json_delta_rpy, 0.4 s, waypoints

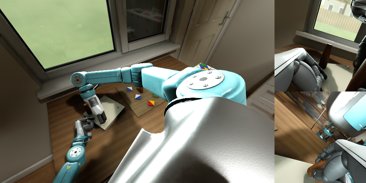R 424 -221 865, -1 0 -100, -90 45 1, 19, tips 15 30 124, 21 63 125, 4 65 125. L 501 -199 810, 13 -88 -46, -99 -6 -16, 0, tips 21 -44 80, 19 -40 121, 6 -43 74. Base. Head -57 47. Camera 103 -67 1382, 37 -58 -73, -84 -54 0

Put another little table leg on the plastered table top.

{"right": {"position": {"x": -1.3, "y": -2.2, "z": -3.4}, "rotation": {"roll": 0.0, "pitch": 0.0, "yaw": -0.1}, "grip": 0.04, "thumb": {"thumb_x": 0.3, "thumb_y": 11.5, "thumb_z": -2.5}, "index": {"index_x": -0.5, "index_y": -6.1, "index_z": -1.5}, "middle": {"middle_x": 0.7, "middle_y": -6.3, "middle_z": -2.7}}, "left": {"position": {"x": -3.1, "y": 2.7, "z": -10.9}, "rotation": {"roll": 1.1, "pitch": 0.3, "yaw": -0.1}, "thumb": {"thumb_x": 0.7, "thumb_y": -0.5, "thumb_z": 0.3}, "index": {"index_x": -0.5, "index_y": 1.7, "index_z": -1.0}, "middle": {"middle_x": 0.0, "middle_y": 0.0, "middle_z": -0.1}}, "base": {"forward": -0.1, "left": -0.1, "turn_left": 0.0}}
